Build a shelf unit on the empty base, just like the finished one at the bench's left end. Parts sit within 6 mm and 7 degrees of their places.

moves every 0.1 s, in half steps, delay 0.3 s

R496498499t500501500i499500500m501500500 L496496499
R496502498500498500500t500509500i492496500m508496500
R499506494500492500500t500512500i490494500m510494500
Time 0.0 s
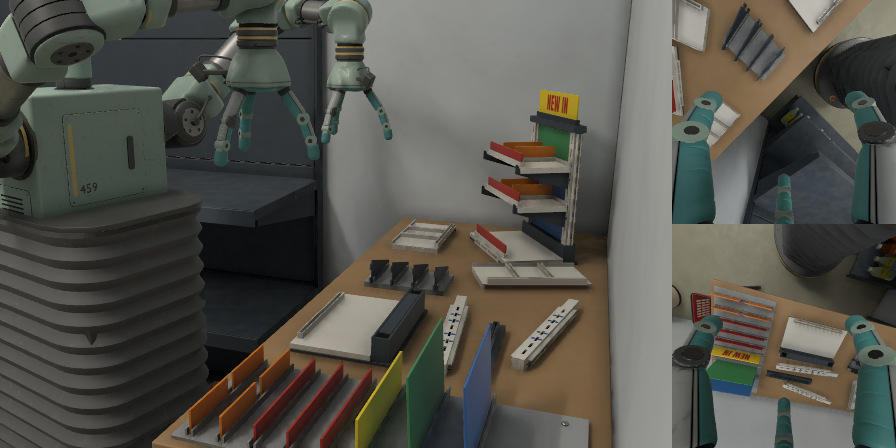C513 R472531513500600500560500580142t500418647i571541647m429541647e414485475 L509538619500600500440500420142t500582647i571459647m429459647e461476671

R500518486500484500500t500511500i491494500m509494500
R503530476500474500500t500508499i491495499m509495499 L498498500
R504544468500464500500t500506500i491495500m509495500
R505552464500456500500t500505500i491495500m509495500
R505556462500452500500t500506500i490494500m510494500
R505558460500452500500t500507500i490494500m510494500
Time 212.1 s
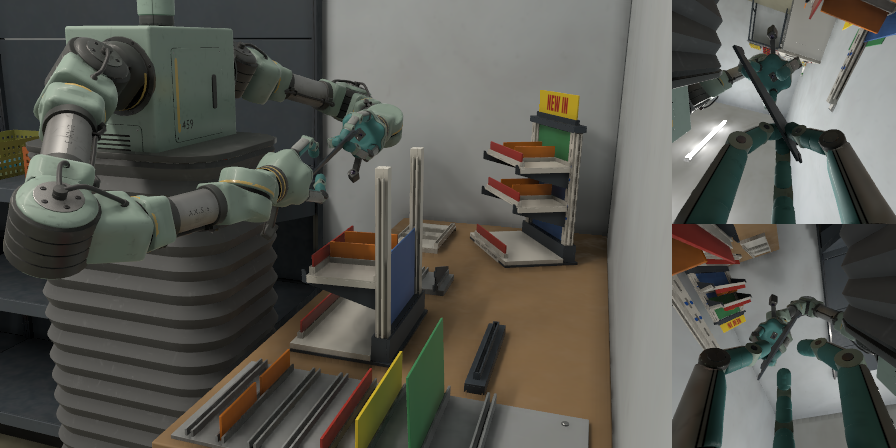C513 R489544546536500593434429525036t500474646i522513647m478513647e419542441 L505535561463501407566571475000t500509646i506496646m495496646e510528684

hold
R496498501 L496498499
L496498498
hold
hold
R498498500
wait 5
R501498508t500504500i496498500m505497500
R504498519498502498500
R508498533498504498500i496498500
R513498544t500504501i496497500m505497500
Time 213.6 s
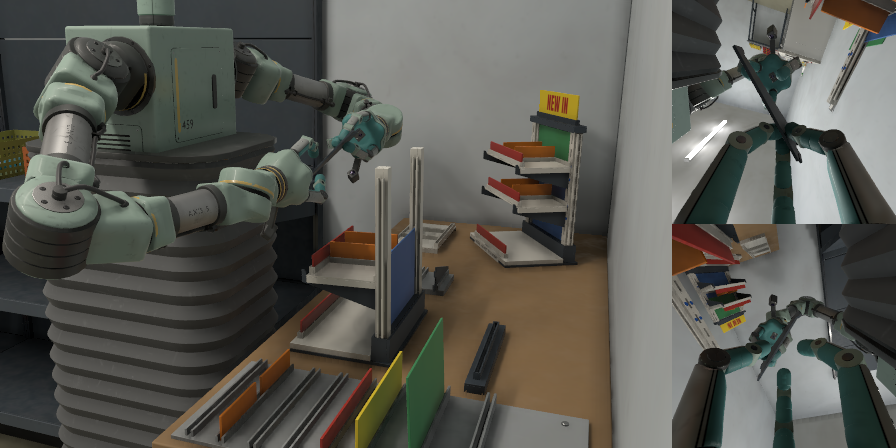C513 R489544547536500593434429525034t500475646i522513647m478512647e419542441 L505535561463501407566571475000t500509646i506496646m495496646e510528684

R516498548498504500500t500504501i496497500m505497500
R516498546t500504500i496497500m505497500
R512498536t500506500i495498500m505497500
R507498525t500506500i495498500m505497500
Rt500505500i495498500m505497500
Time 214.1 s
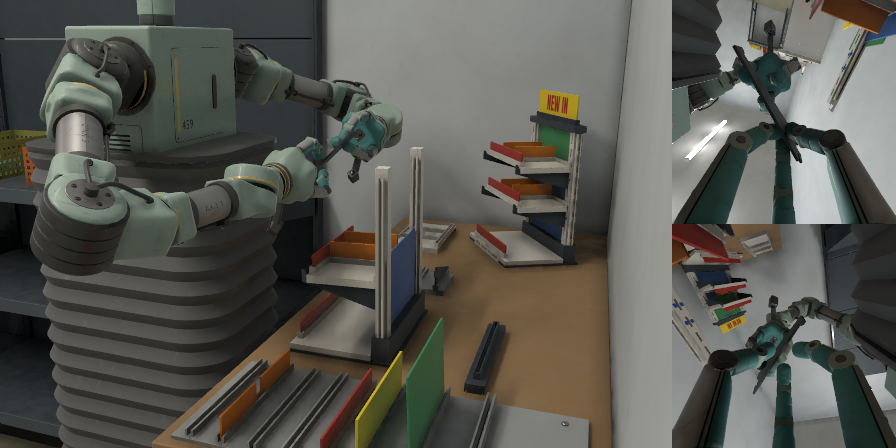C513 R492544554538501593434430527021t500481647i517509647m485508647e427541442 L505535561463501407566571475000t500509646i506496646m495496646e510528684

Rt500506500i495497500m505497500
Rt500506500i495497500m505497500
Rt500501500i495497500m506497499
Rt500502499i498499499m503498498
Rt500511494i489493492m512491491
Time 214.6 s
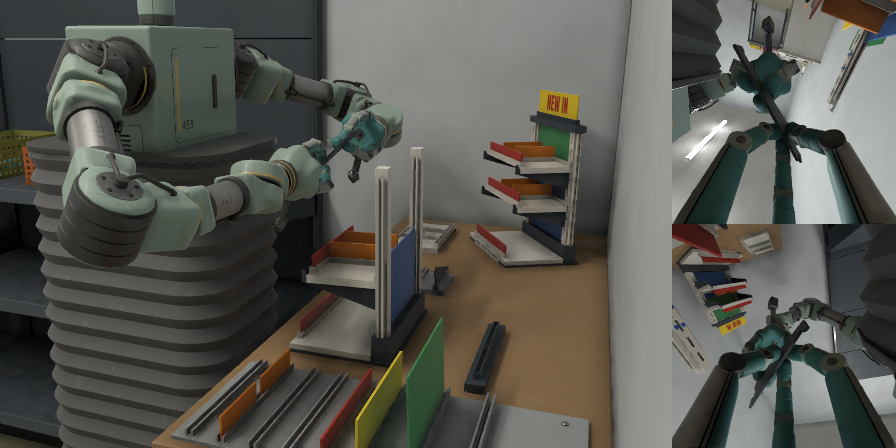C513 R494544558538501592434430528006t500489648i510506647m492505648e434540444 L505535561463501407566571475000t500509646i506496646m495496646e510528684

Rt500520488i480487484m521486483
Rt500525484i474484478m527483476
Rm526483477
Rm525483478
hold
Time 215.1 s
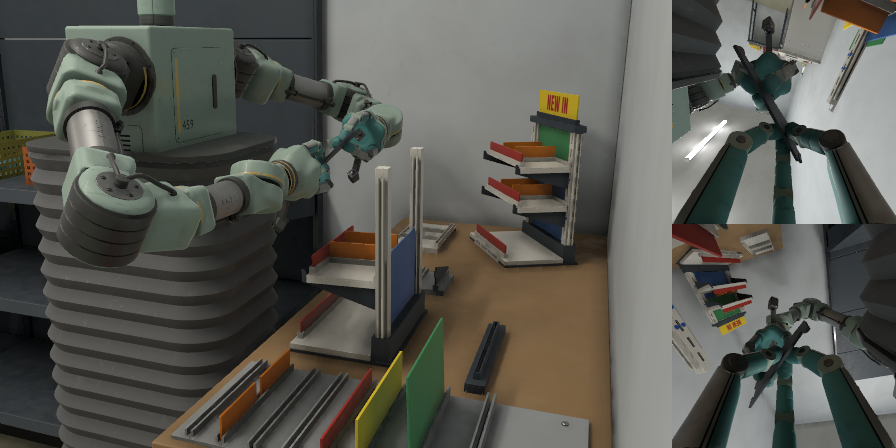C513 R494544558538501592434430528000t500490646i506504645m495504646e434540444 L505535561463501407566571475000t500509646i506496646m495496646e510528684

hold
Lt500488493i486509490m515509490
Lt500501500i499500500m501500500
Lt500501500i501499500m499499500
Lt500502500i502499500m498499500
Lt500503499i503499499m497499499
Lt500507499i507497499m492496499
Lt500516499i514493500m484492500
Lt500512500
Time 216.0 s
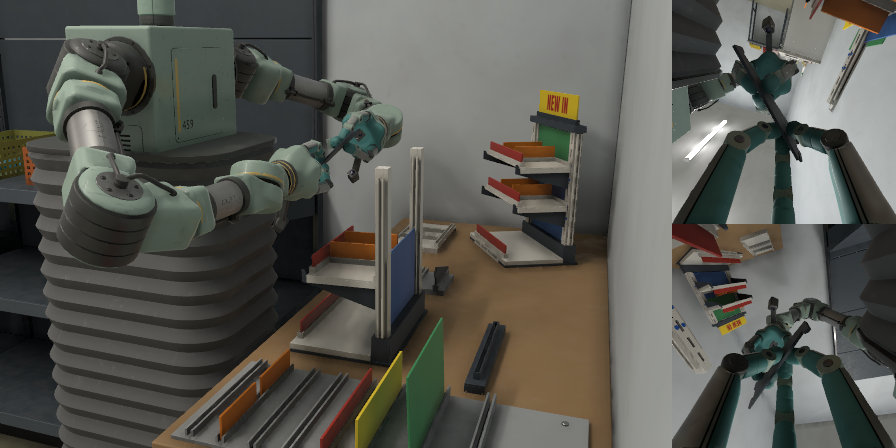C513 R494544558538501592434430528000t500491646i506504645m495504646e434540444 L505535561463501407566571475004t500512647i508494647m494494647e510528684

Lm490496501
Rm524482478
L499498506
R497496496 L502498512
R494498487 L509498527
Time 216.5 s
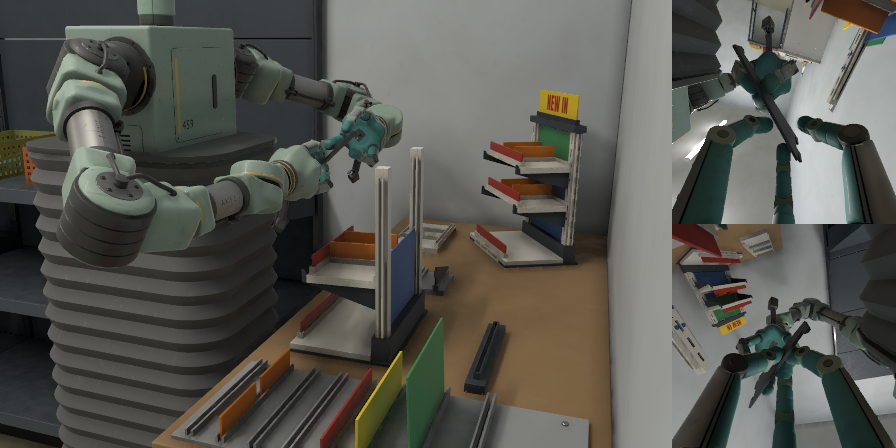C513 R494544558538501592434430528000t500491646i506504645m495504646e434540444 L505535561463501407566571475035t500526646i521488647m478487647e510528684

R491500477498500500500 L515500542502500498500
R489504458493500505500 L524508549507500493500
R490510436487502510500 L532518550514500486500
R492516418480502518500 L537530541521502476500
R494520406473504525500 L540540531526504469500
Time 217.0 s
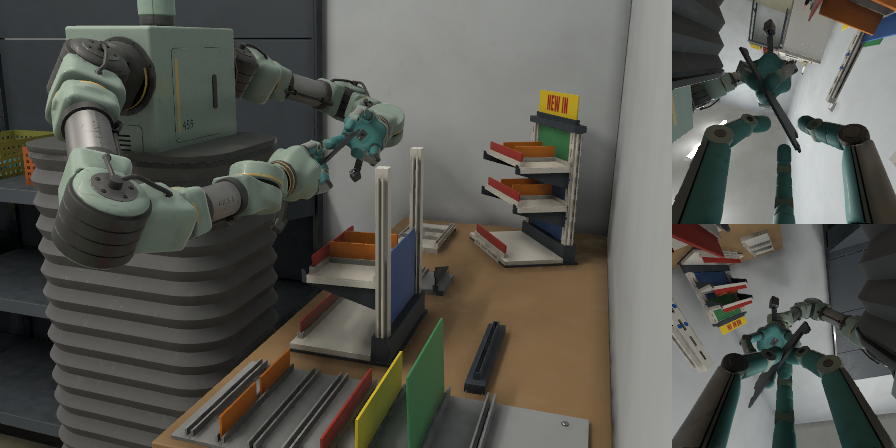C513 R493544556538501592434430528000t500491646i506504645m495504646e432540443 L506535564463501407566571475036t500526646i522487647m478487647e508527686

R494518406468504528500 L542546521531504466500
R491514414464504532500 L544550518533506464500
R487508426464504532500t501523485m523481479 L544550518535506462500
R486504438464506532500 L542550519535508462500
R485502446464508532500 L542550519535508464500
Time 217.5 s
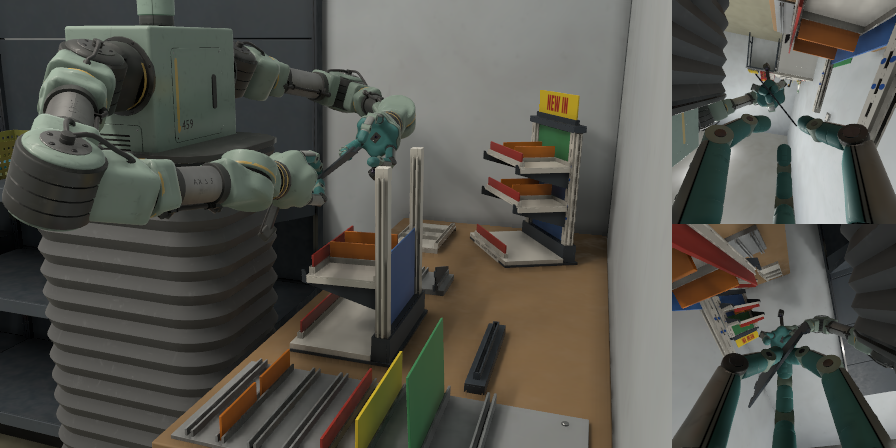C513 R492549540538519590444427540000t500491646i506504645m495504646e423525436 L514542573464520409576562483036t500526646i522487647m478487647e506521690

R484500454462510529500 L542550517537510464500
R483498458462510529500e512394514 L542550517537512464500
R485498462462510529500e514410516 L542550517537514466500e535474464
R488500466462512529500e518426516 L542552517537514466500
R489500472462512527500e528434520 L542550515536516468500
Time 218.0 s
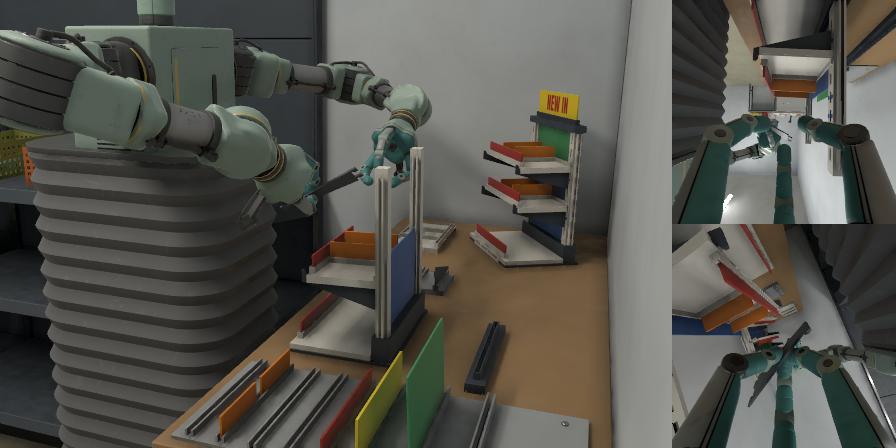C513 R489551526534552578464430562000t500491646i505504645m495504646e421494434 L524555577469553421591542492036t500526646i522487647m478487647e512515686

R493502475462514527500e537440523 L542550515538516469500
R497504479462514527500e547448526 L542552515538518469500
R500506484460514525500e557452529 L542552517538518471500
R504508488460514525500e568460535 L542552517538518471500
R507508491459516523500e577458542 L542550515538520473500
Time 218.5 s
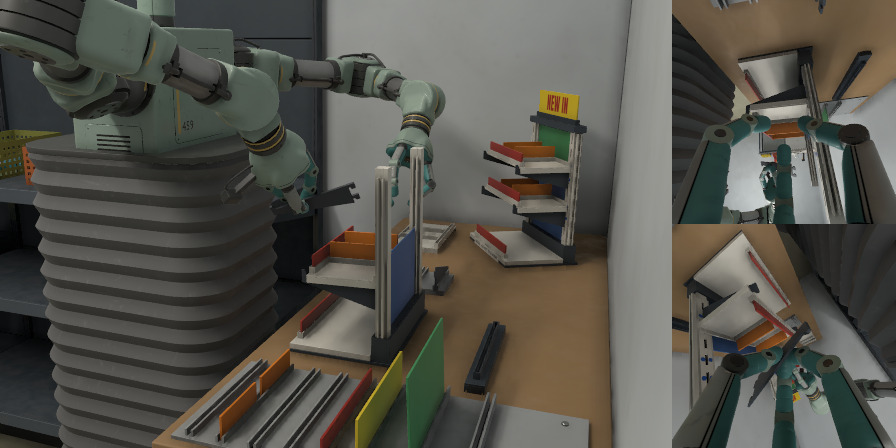C513 R487553518526577558483444581000t500491646i505504645m495504646e426480438 L534567581476577441597522490036t500526646i522487647m478487647e519510678

R511510493459516523500e584458549 L540552515540520475500
R513512496459516521500e590462556 L540552515540522475500
R514514498459516521500e593466562 L540554515539522477500
R514514502461514519500 L538552515539522479500
R516514502462514517500 L537550513539520481500
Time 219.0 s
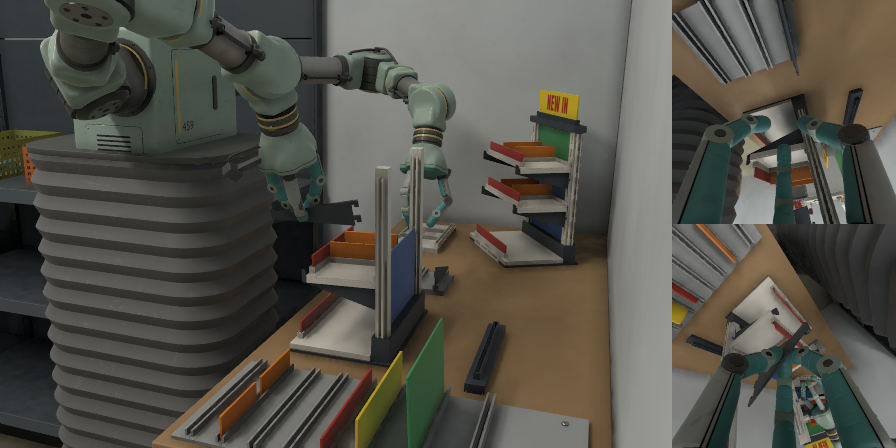C513 R488555515517593534499466594000t500491646i505504645m495504646e437473444 L542577585486592465598508481036t500526646i522487647m478487647e524507669

R514510504468510514500 L531540512532516484500
R510508501475508509500t501524484m522481479 L523530509526512487500
R504504501485506506500 L513516506515508492500
L506506503
hold
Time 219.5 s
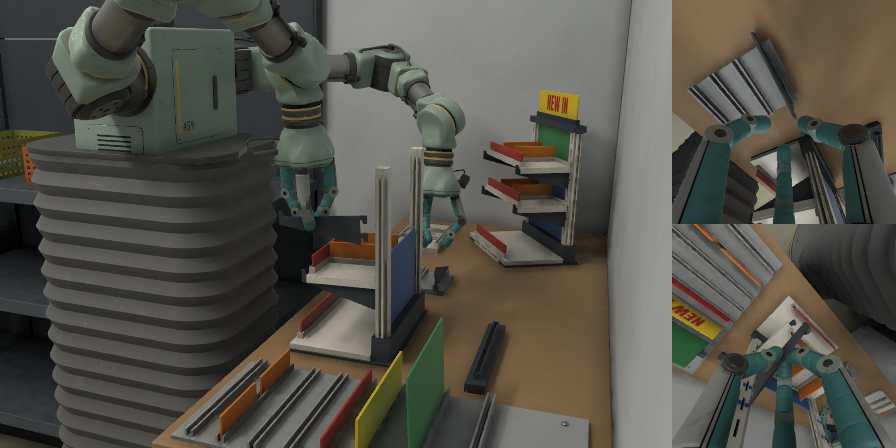C513 R491559514505600504513496599000t500491646i505504645m495504646e458465461 L552590589497600494594501467036t500526646i522487647m478487647e531505654

L498498500
hold
hold
hold
hold
hold
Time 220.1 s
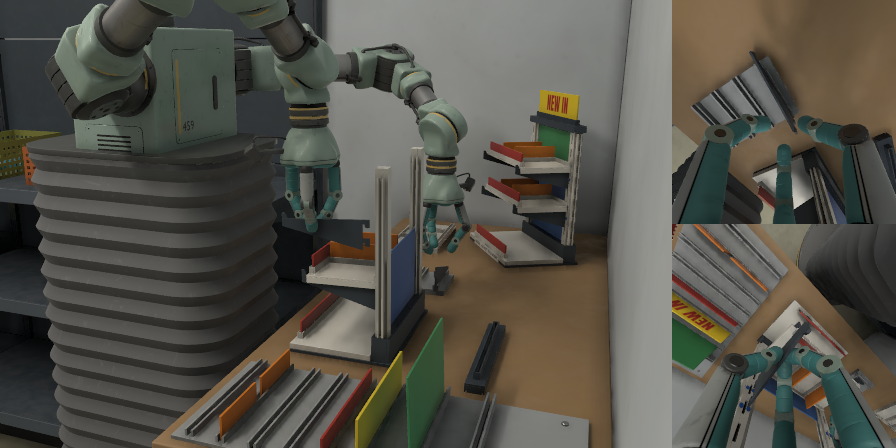C513 R492560514503600499515501599000t500491646i505504645m495504646e459464463 L553591590500600499593500464036t500526646i522487647m478487647e532505652

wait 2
R504498499498498500500
R510498497t501524484m522480480
R513498496496498499500
R510498497t501524484
R506498497t501524484
R504496497500500500500t501524484
Rt501524484
R499496496t501524484
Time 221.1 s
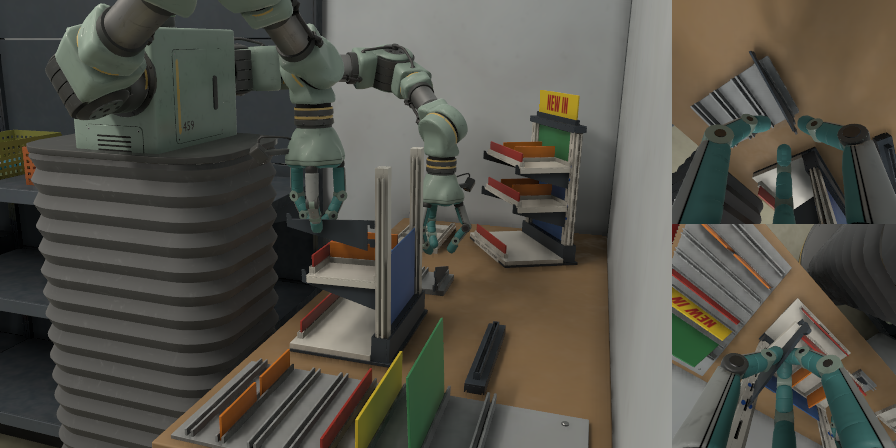C513 R494560514503600497514502599000t500491646i505504645m495504646e461464464 L553591589500600499593500464036t500526646i522487647m478487647e532505652

R499498496t501524484
R499498496t501524484
R500498500500504500500t501524484m521480480
R501498504500510500500t501524484
R503498508500514500500t501524484
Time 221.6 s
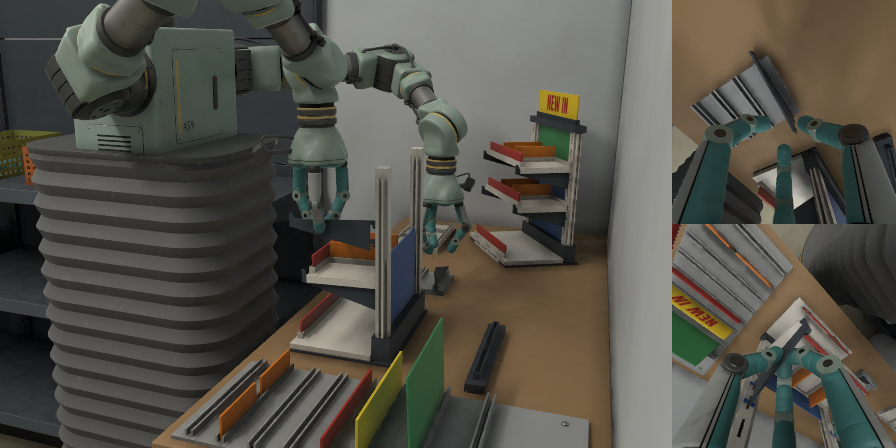C513 R495559513503600498514502599000t500491646i505504645m495504646e460464463 L553591589500600499593500464036t500526646i522487647m478487647e532505652

R505498511500516500500t501524484
R503498508t501524484
Rt502524484
Rt502524484
R498496500500502498500t502524484
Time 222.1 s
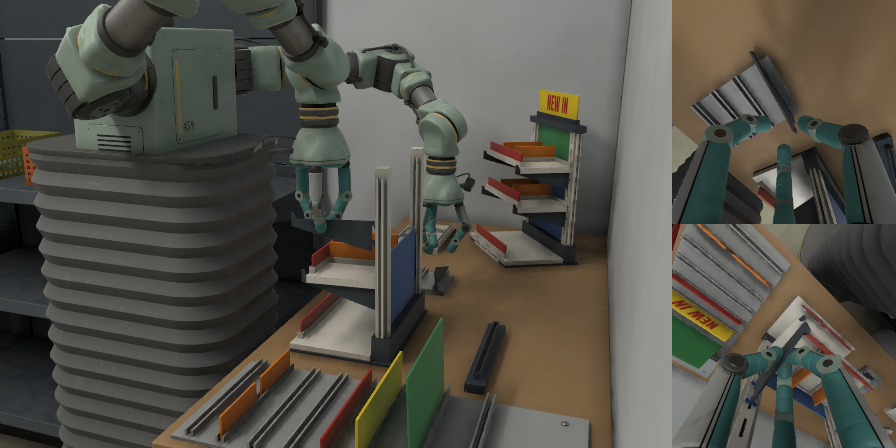C513 R496560514502600497520502598000t500491646i505504645m495504646e461465464 L553591590500600499593500464036t500526646i522487647m478487647e532505652

Rt502524484
Rt502524484
Rt502524484m521479480
R496498499t502524484
Rt502524483
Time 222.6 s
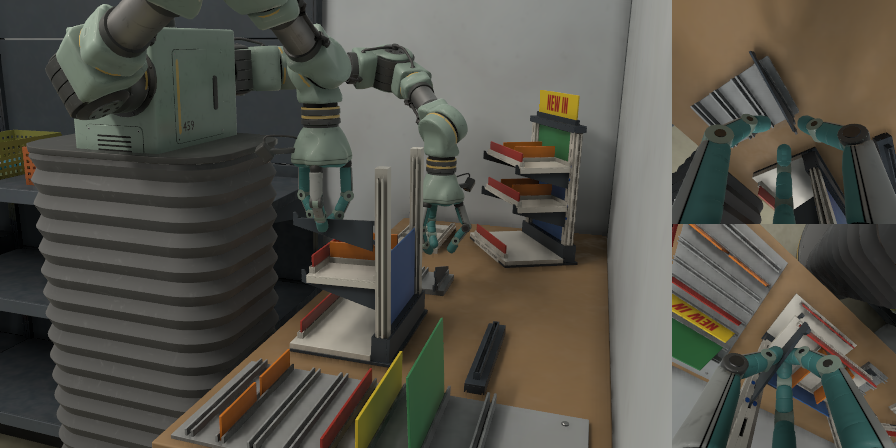C513 R496559514503600497523502597000t500491646i505504645m495504646e462465464 L553591589500600499593500464036t500526646i522487647m478487647e532505652

Rt502524483
Rt502524483
Rt502524484
Rt502524484
Rt502524484
Rt502524484
Rt502524484
Rt502524484
Rt502524484
Rt502524484
Rt502524484
Rt502524484m520479481
Rt502524484
Rt502524484
Rt502524484
Rt502524484
Rt502524484
Rt502524484
Rt502525484
Rt502525484
R498498500t502524484
R502498502500506500500t502525484
R507498507500514500500t502525484
R511496509500520500500t502525484
R513496510502520502500t502525483
R511496505t502525483
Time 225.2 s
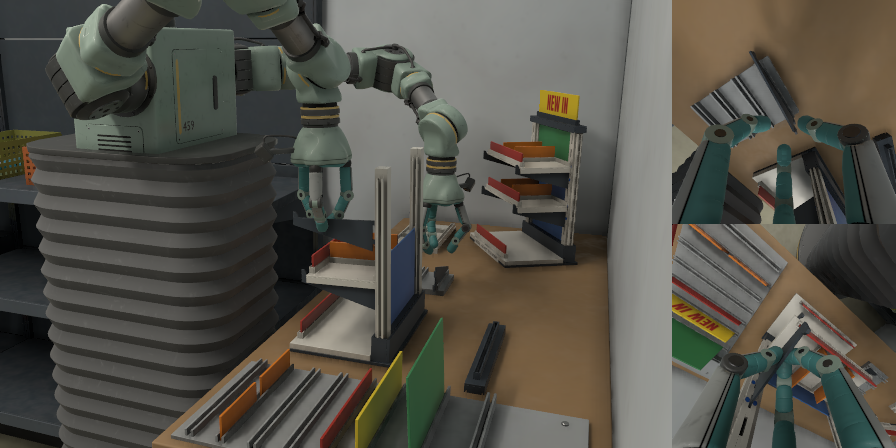C513 R496559514503600497523502597000t500491646i505504645m495504646e462465464 L553591589500600499593500464036t500526646i522487647m478487647e532505652

R508498501t502525483
R504502499t502525483
R500506498t502525483
R496510499t502525483
R494510499t502525483
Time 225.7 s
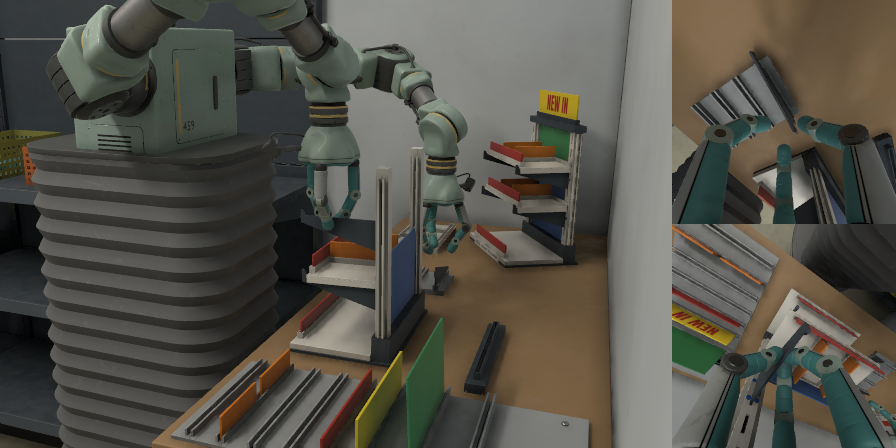C513 R499559516501600498534502594000t500490646i505504645m495503646e464466466 L553591590500600499593500464036t500526646i522487647m478487647e532505652

R494508501498500498500t502525483
R494506501t502525483
Rt502525483m519479481
Rt502525483
Rt502525483
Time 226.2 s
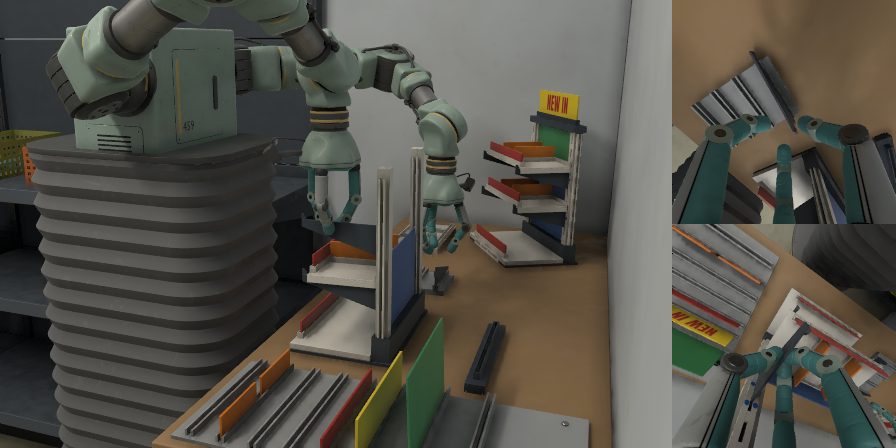C513 R499561516502600498534502594000t500490646i505504645m494503646e465467466 L553591589500600499593500464036t500526646i522487647m478487647e532505652

Rt502525483
Rt502525484
Rt502525484
Rt502525484m519479482
Rt502525483
Rt502525483
Rt502525484
Rt502525484
Rt502525484
Rt501513493i487492491m511490492 L498502500t500496500i496503500m505502500
Rt500500499i499500500m501500500 L496512499
Rt500498500i501501500m499501500 L496528498t500496500i496503500m505503500
Rt500498500i502501500m497501500 L496546498502500500500t500496500i495502500m505503500
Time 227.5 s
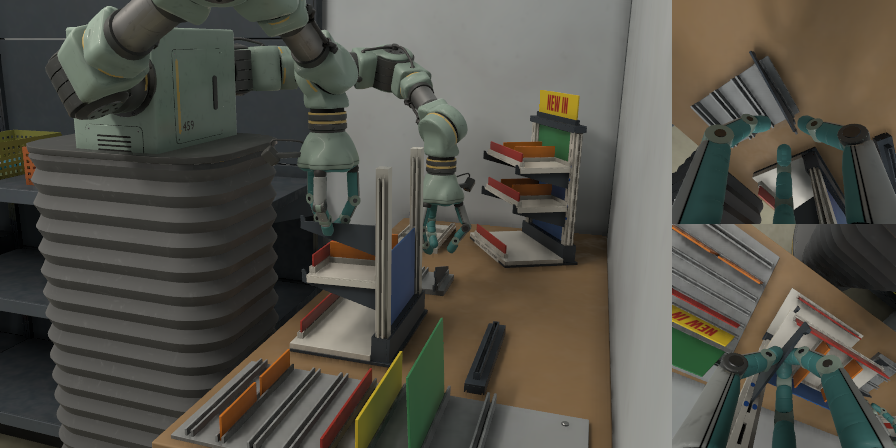C513 R498562516502600497534502594000t500490646i505504645m494504646e465467466 L553591590500600499593500464035t500526646i522487647m478488647e532505652

R498496500t500497499i503501499m497501499 L498554498t500496500i495502500m504503500
R496486499t500493500i507503500m491504500 L498554500t500496500i495502500m505503500
R496472501500500498500t500484500i514507501m484509500e490480503 L498544500500500498500t500496500i495503500m505503500
R494454501502500498500t500489500m487507500 L496530499t500496500i495503500m505503500
R493446505506498497500 L496516499t500496501i495503500m505503500
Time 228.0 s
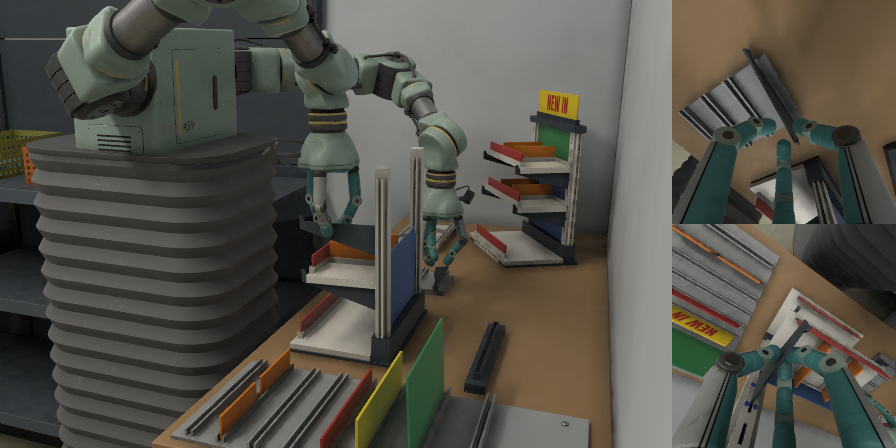C513 R499561516502600497534502594009t500485646i509506645m490506646e465467466 L553600589499600500593501464019t500519646i515491647m486492647e532511649

R491446509513494496500t500499500i505502500m497502500 Lt500496501i495503500m505503500
R490458513519488490500i502501500 Lt500495500i495503500m505503500
R490472517528484487500 L498498500t500494499i495503499m505503499
R489484521534480484500 Lt500498499i498501499m502501499
R489490523538480483500 Lt500490495i488507492m512507492
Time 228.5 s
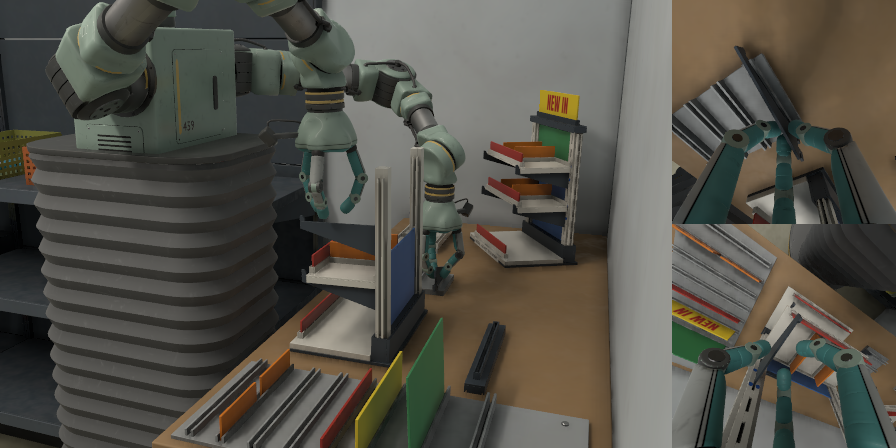C513 R498553517504600501532497595035t500474646i521512646m478513646e460462465 L553605589500600500593500464006t500514647i509495647m492495647e532514649

R487492523539480481500 Lt500482489i479513483m522513482
R487492523537480479500 Lt500477485i473516476m528517475
R487492525537480477500 L498492500m527516477
R487492527537480477500 L498484500i474515478
R489494527537480477500e457566454 L498468500
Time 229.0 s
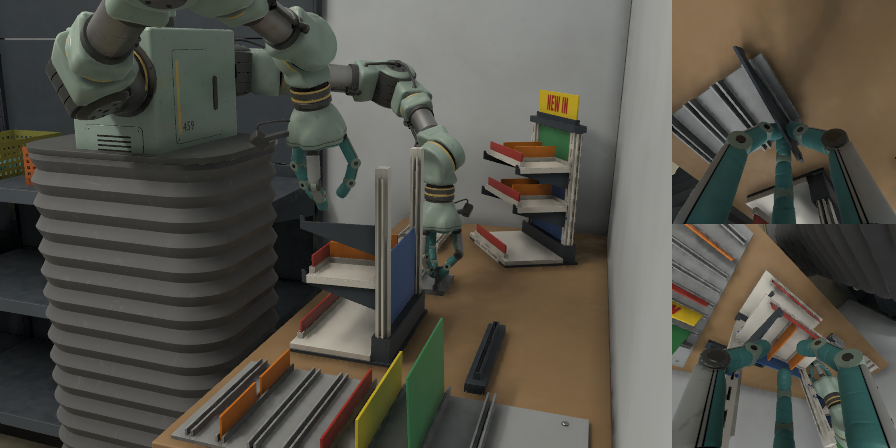C513 R496550523515594529516469594035t500474646i522513646m478513646e449471451 L553605589500600500593500464000t500510646i505496645m495497646e532514649

R487494525538480475500e457564460 L498450500
R489494525536482472500 L496436499498498502500
R487494525536482472500 L490426497494496503500
R489494527536484472500 L481426494487492506500
R489494527536484472500 L471428488477488509500
